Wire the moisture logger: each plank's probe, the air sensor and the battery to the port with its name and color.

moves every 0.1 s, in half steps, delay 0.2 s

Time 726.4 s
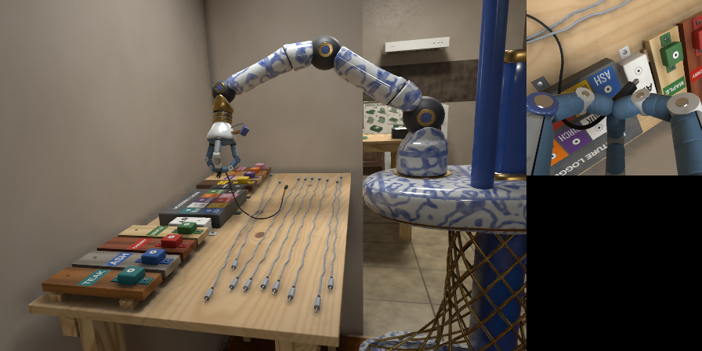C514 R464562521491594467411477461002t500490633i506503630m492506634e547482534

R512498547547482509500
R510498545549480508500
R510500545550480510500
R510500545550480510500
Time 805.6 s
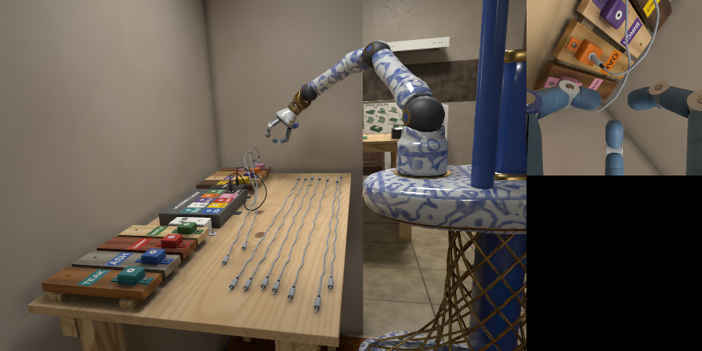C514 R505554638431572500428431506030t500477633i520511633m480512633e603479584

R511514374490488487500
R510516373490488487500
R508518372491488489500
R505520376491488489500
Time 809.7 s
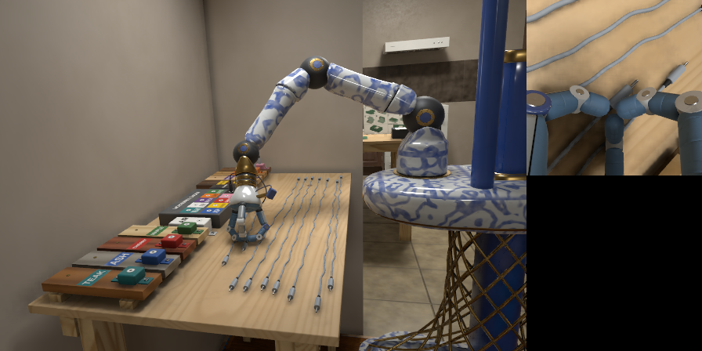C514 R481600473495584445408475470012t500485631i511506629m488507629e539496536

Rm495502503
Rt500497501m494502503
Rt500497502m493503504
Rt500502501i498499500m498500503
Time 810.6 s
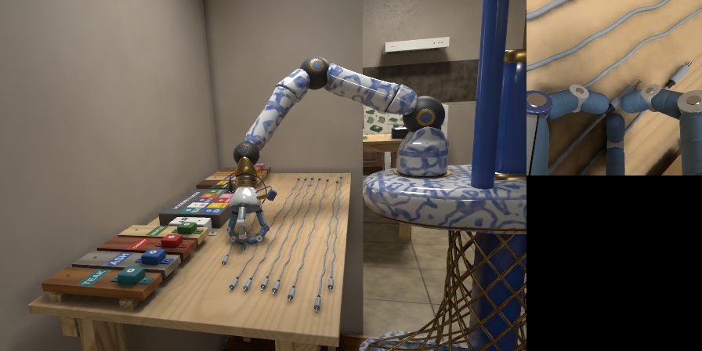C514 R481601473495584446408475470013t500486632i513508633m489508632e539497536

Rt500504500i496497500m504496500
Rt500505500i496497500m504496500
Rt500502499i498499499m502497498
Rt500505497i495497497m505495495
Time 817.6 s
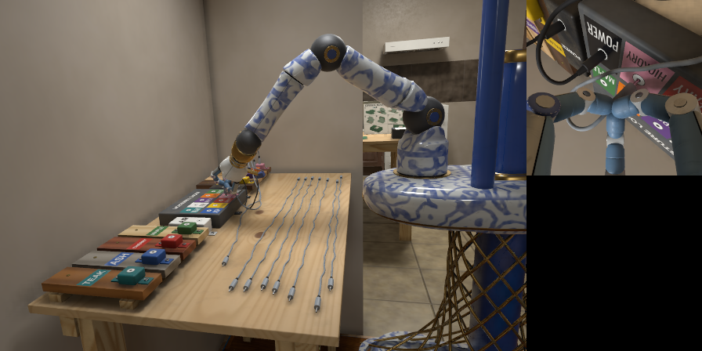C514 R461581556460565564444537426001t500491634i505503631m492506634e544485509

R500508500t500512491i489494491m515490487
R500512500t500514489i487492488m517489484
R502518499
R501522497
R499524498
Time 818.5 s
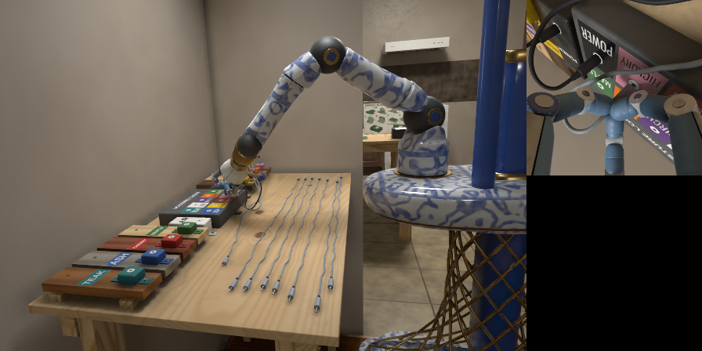C514 R462584555459565564444537426001t500490633i504502630m491506634e543487508

hold
R497518502
R498510504
R498506504
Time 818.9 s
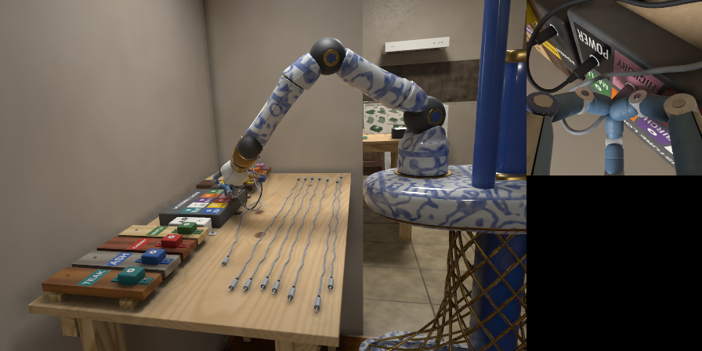C514 R462585555459565564444538426001t500490633i504502629m491505633e543488508

R498502504
R497500502
R497500502
Ri488493490
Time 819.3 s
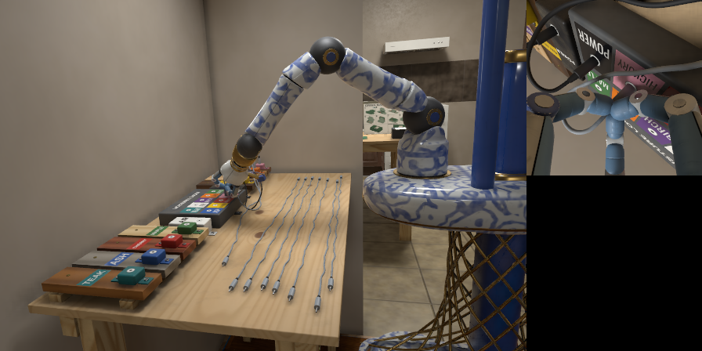C514 R462584555460565564444537426001t500491633i504503630m491506634e544487508

hold
Rm517488484
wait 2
Rt500508493i493496494m511492489
Rt500498497i504502500m500498495
Rt500491500i511506503m492503499
Rt500490500i511507503m491503499
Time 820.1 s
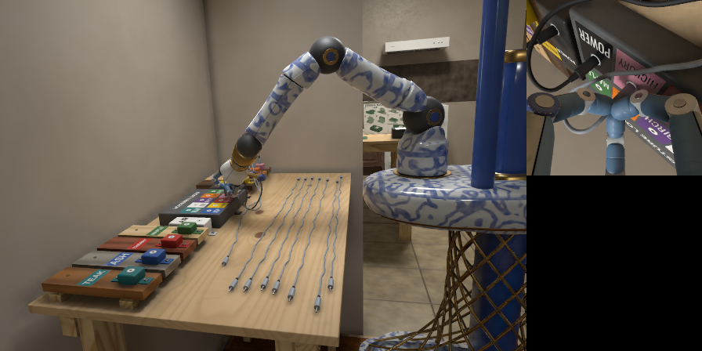C514 R462584555460566564444537426000t500491633i504503630m492506634e544487508

Rt500491501i511506504m492504502
Rt500497500m496502501
Ri502501501
R502500499
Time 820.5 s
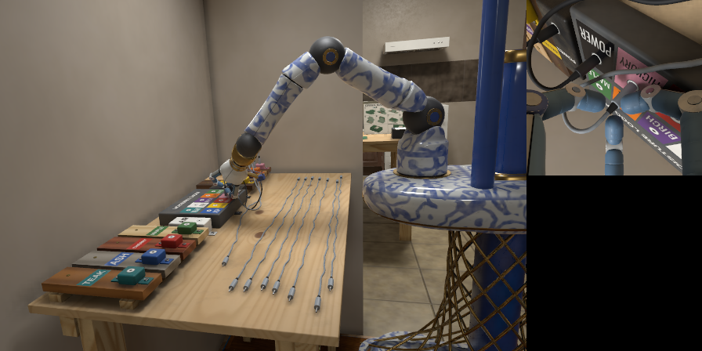C514 R461584556460565564444537426022t500480633i516509632m484509632e543487509

R505492492
R510482485
R518468475
R522454466t500498500i502501500m498501500
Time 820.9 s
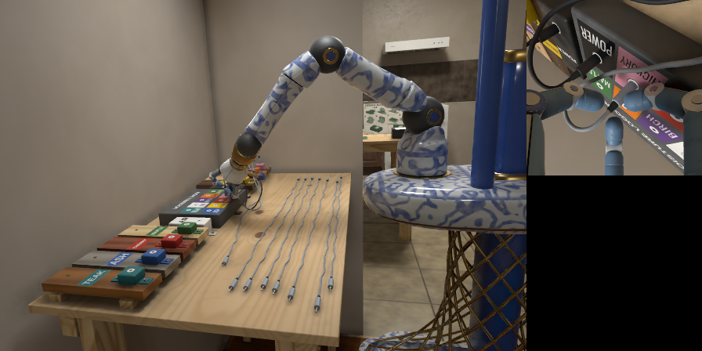C514 R462582554460566564444537426023t500481633i516509633m483510633e545485508

R527438459t500496500i503502500m497502500
R531426451i503502500
R531426442495504499500t500498500
R527436433486506497500
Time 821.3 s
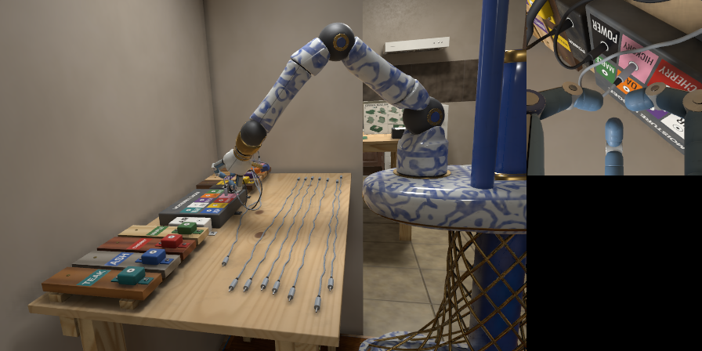C514 R466573548459565564444537426026t500479633i518510633m482510633e551477506

R518464424476510495500
R509492418468516493500
R503514412460518491500
R500526409455520492500
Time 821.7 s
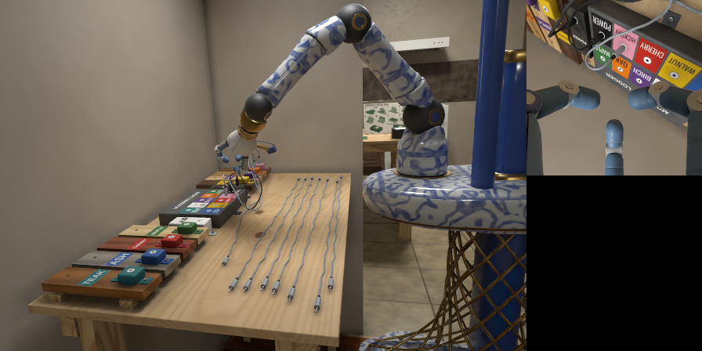C514 R472559533463572559441531425030t500477633i520511633m480512633e560468507

R500530409454522493500
R500532409451522492500
R499532408451520492500
R498530410451520492500
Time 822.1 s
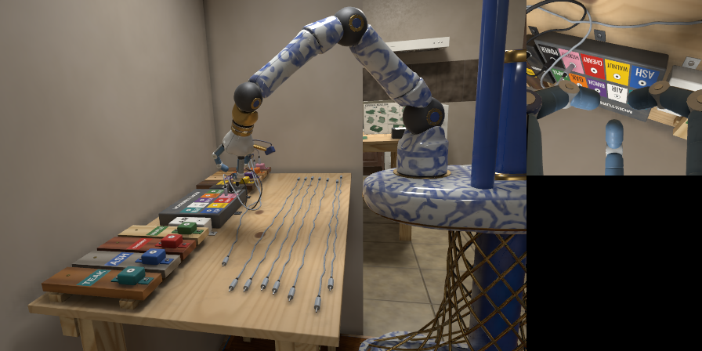C514 R473564513475589539431511428030t500477633i520512633m480512633e557470508

R498532410451520492500
R499532412452520494500
R500534414452520494500
R500536418454520493500
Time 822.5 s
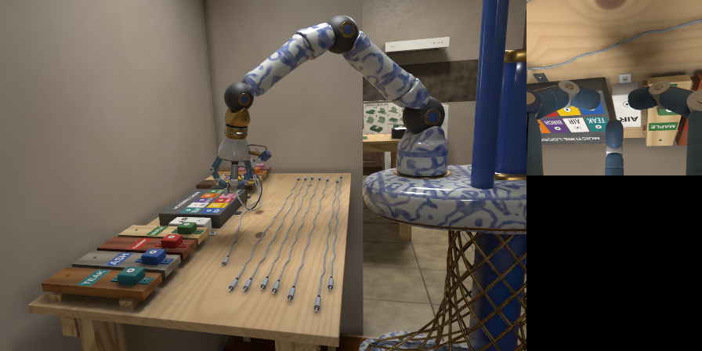C514 R473570493484598508421492439030t500477633i520512633m480512633e552475512

R498540427458518492500e476528530
R499544431462516495500e476530530
R498548438465516495500
R501550446467514496500
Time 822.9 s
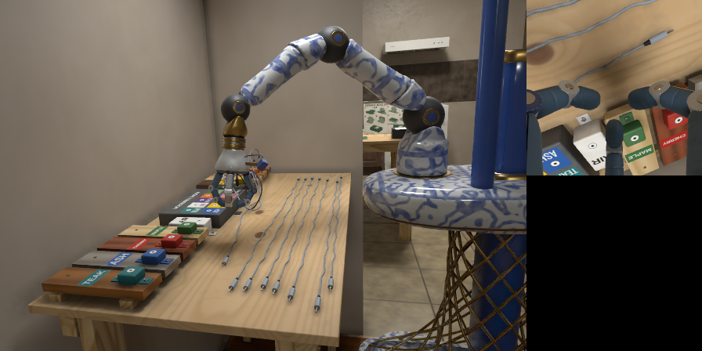C514 R473577474488597479413480456030t500477633i520512633m480512633e547481516

R500552449467514496500
R498552454470514497500
R499544463477510497500
R500532472483506499500
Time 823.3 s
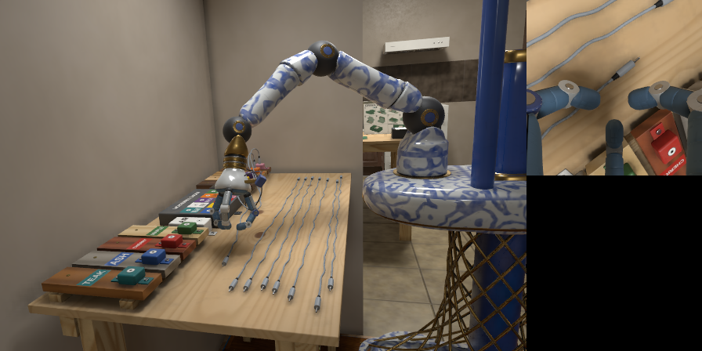C514 R474587461488590458408474471030t500477633i520512633m480512633e541489521

R499518487490504499500
hold
hold
R492518498500492500500t500504500i497498500m502498500
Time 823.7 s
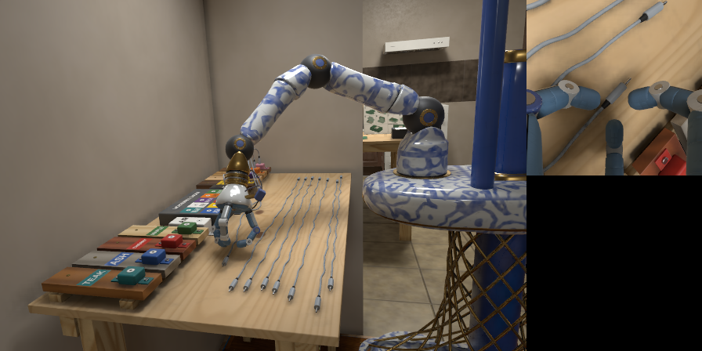C514 R474594454487584447406473480030t500477633i520512633m480512633e538496524

R486532497498486501500t500504499i496497498m504497498
R488534496498486501500t500512494i485491490m515491490
R492526498500490500500t500501499i497499499m502499499
R496522498t500508496i489494494m510494494
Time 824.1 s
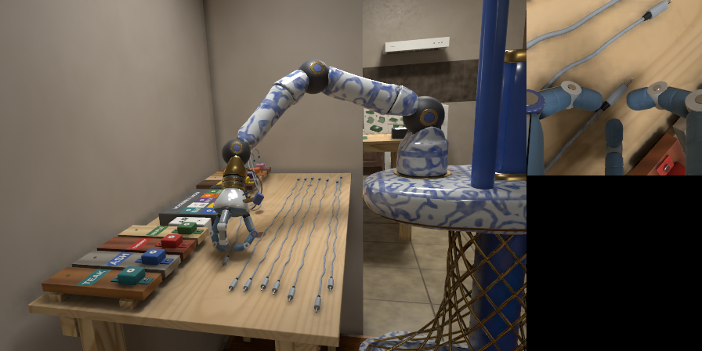C514 R472597454490584446407473475025t500480632i518510633m482510632e535501524

R497518499t500496503i506504505m494504505
R498510501t500496503
Rt500494504m493504505
R501508502t500495503m494503504
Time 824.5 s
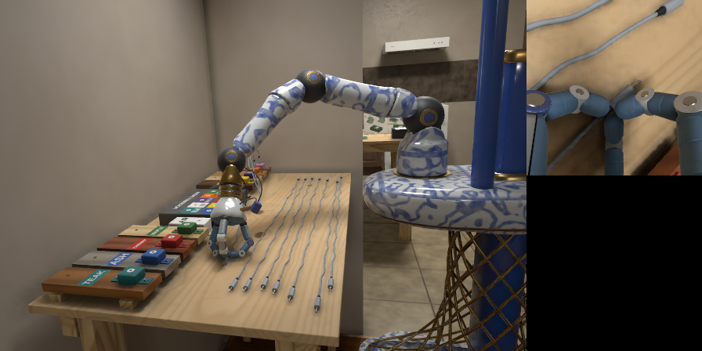C514 R471601453492584446408473471011t500486630i511506630m489507629e534506523

Rt500495503
Rt500501502i498498500m499499502
Rt500504501i496497500m502497501
Rt500505500m503497500
Rt500505500i496498500m504496500
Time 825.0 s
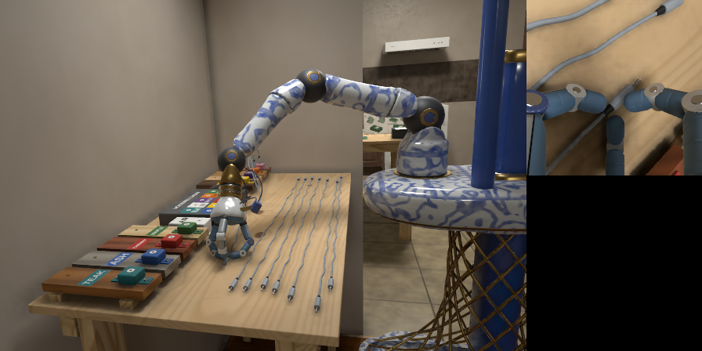C514 R471601453492584446408473471019t500483632i516509633m486510632e534506523

Rt500504500i496498500m504496500
Rt500504500i496498500
Rt500499500i500501500m504496500
Rt500500499i499500500m500499499
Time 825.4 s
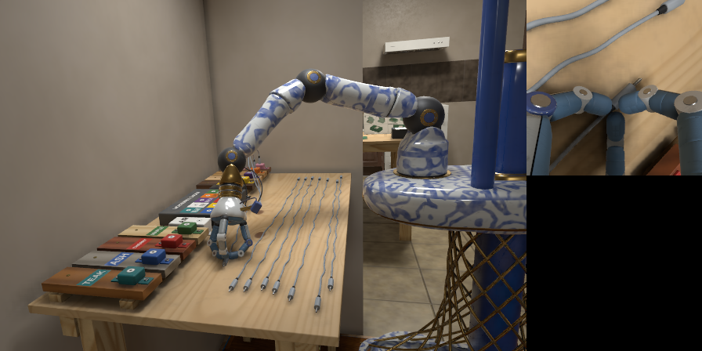C514 R471601454492584446408473471007t500489633i511506632m491506633e534506523

Rt500502498i497498498m503497497
Rt500504498i496497498m503497496
hold
Rt500504498m505496496
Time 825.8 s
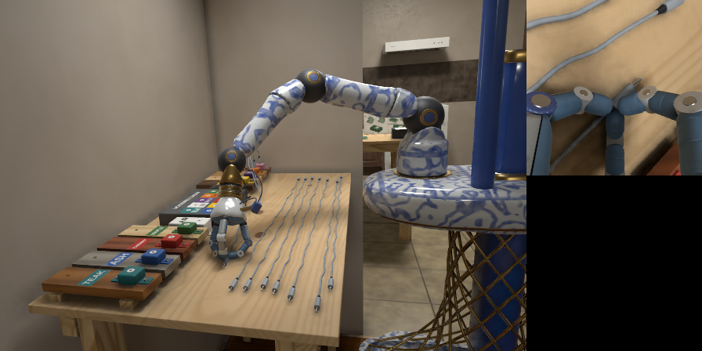C514 R471601454492584446408472471006t500489632i511507632m492506633e534506523

R499506498t500505497m505495495
R499500498
R500494500
R500488500t500504497i500500501
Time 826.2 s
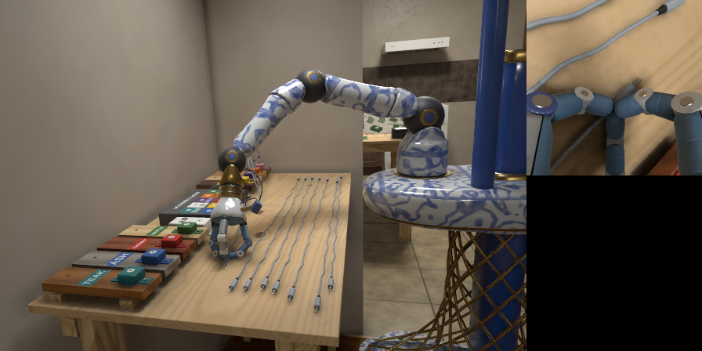C514 R471601454492584446408473471004t500490632i508504630m492506633e534506523

R500484500t500503498i499500500m504496496
R500480500
R500474500
R500466500m504496497
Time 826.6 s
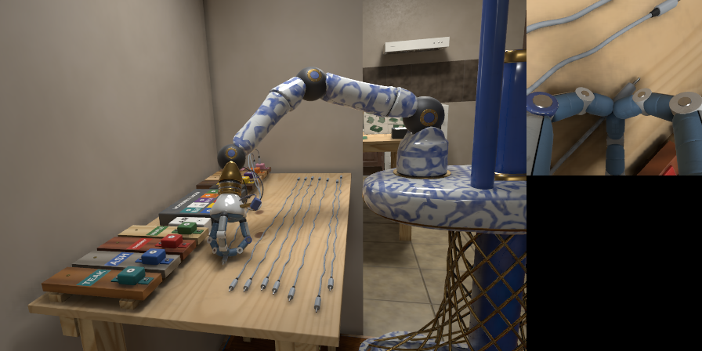C514 R471598453492584446408473471003t500490632i507504629m492506633e535503523

R502466499
R500478500
R500494500
hold
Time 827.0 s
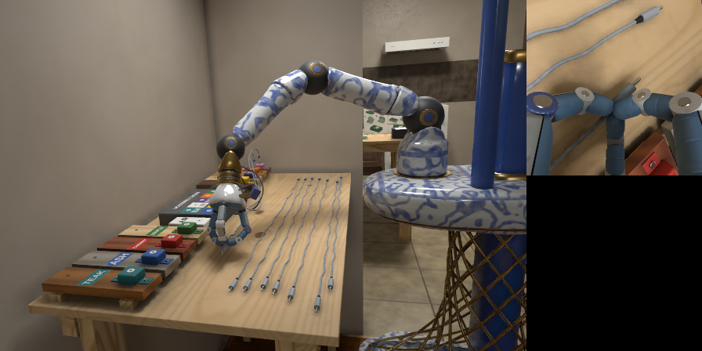C514 R471592453492584446408473471003t500490632i507504629m492506633e536500523

hold
R497486511
R495466524
R491446540
